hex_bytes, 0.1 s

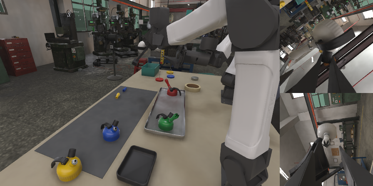R 129 110 727, -97 -12 22, -11 99 7, 50. L 40 71 718, 7 1 100, -68 -73 6, 18. Camera 363, 0 43 90, 100 -1 0

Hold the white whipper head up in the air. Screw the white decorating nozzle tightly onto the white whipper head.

80980883E80F7DA712581800800800800800800E5C
